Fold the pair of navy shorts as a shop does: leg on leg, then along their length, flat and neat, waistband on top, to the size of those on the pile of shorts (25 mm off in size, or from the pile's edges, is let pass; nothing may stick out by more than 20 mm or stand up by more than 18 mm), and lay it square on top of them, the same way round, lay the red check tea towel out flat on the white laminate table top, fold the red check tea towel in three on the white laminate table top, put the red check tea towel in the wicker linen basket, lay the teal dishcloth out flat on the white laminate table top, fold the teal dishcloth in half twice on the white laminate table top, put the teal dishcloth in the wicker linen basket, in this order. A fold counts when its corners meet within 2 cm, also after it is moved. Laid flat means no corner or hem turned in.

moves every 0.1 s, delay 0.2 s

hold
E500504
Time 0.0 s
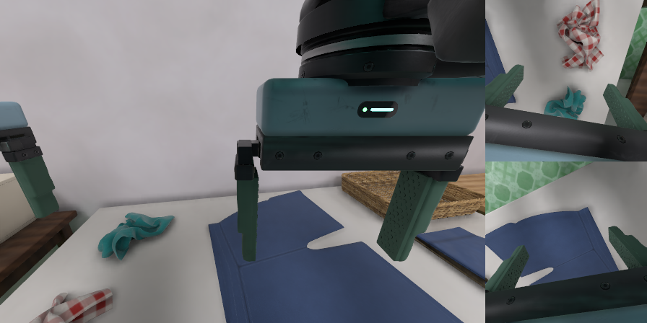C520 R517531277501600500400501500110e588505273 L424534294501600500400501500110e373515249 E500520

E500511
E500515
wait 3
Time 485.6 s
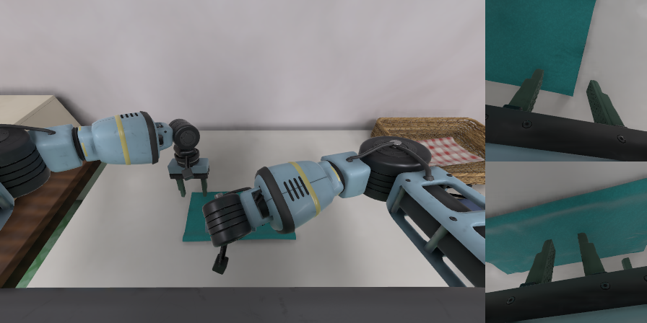C550 R492624295501595532400501498032e567562298 L460629320500595468400499498060e403552293 E500550

R458503498
R459505498 L500503500
R461508499 L500504500
R468508500 L500504500
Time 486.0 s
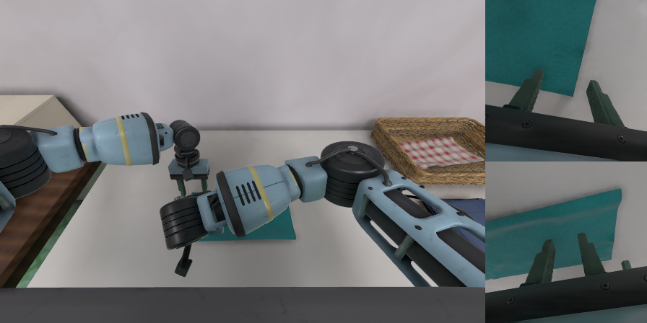C550 R473626294501595532400501498032e549564296 L460630320500595468400499498060e403552293 E500550

R477507500 L500503500
R488504500
hold
hold
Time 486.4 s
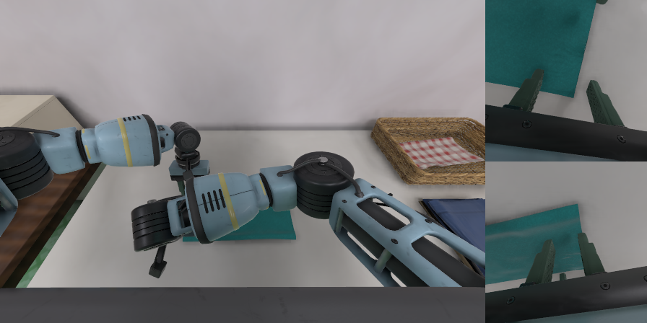C550 R461629294501595532400501498032e536567292 L460631320500595468400499498060e403553293 E500550

hold
hold
R500501500500500500496 L501501500500500500492
R501503500 L501502500
R501505499e500499500 L502503499500500500492e502498501
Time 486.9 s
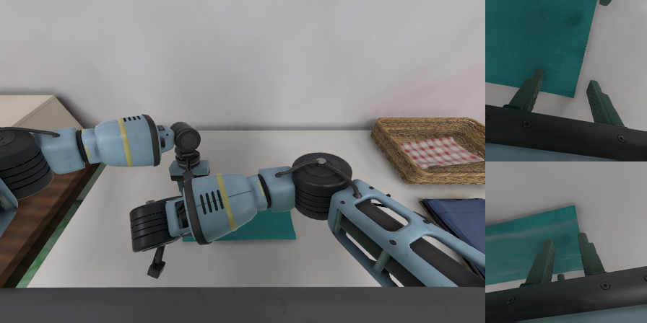C550 R461629294500595532400501498032e535567292 L460631320500595468400499498060e403553293 E500550

R501506499 L502503499500500500492
R500506499 L501503500500500500492
R501507499 L500505500499500500492
R500507500 L500505500500500500492
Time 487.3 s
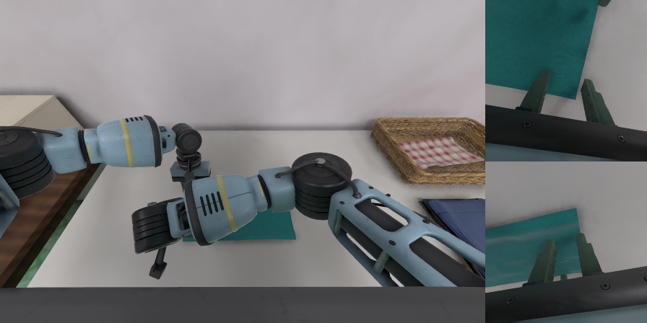C550 R461631294500595532400501498028e535567292 L460632320500595468400499498044e404553294 E500550

R500506501 L500504500500500500492
R500505500 L500504500
R500504500 L500503500
L500502500
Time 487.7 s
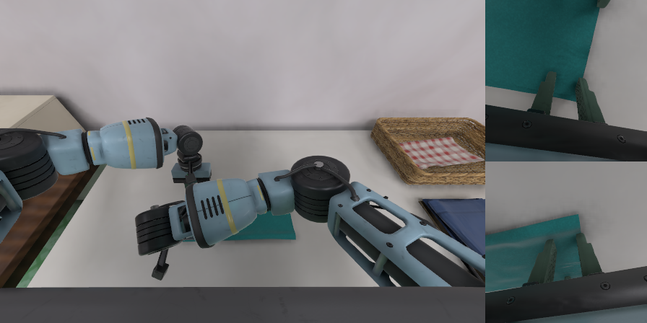C550 R461634294500595532400501498028e535569291 L461634320500595468400499498028e405554294 E500550

hold
hold
R500502500500500500495 L500502500500500500495
hold
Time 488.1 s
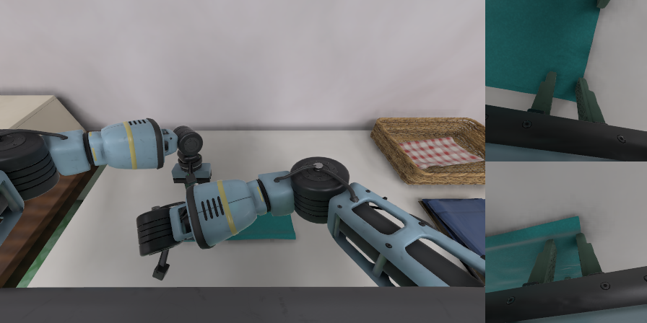C550 R461635294500595533400501498028e535569291 L461635320500595467400499498028e405554294 E500550

R500502500500500500495 L499503500500500500495
hold
R501502500500500499495 L499502500500500500495
hold
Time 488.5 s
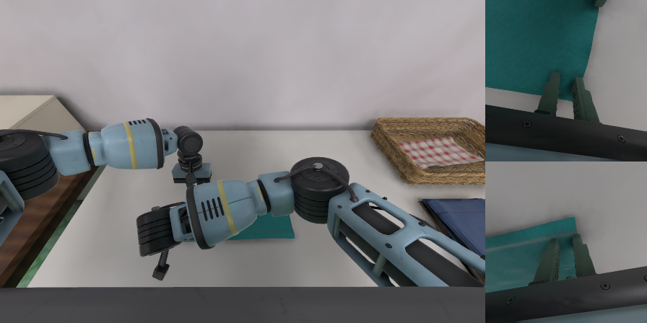C550 R461635294500594533400500498019e535570291 L461635320500595468400499498019e405554294 E500550

R501502500500500500496 L499503499500500500495
hold
R501502500499500499497 L499502499500500501497
R501502500499500499500
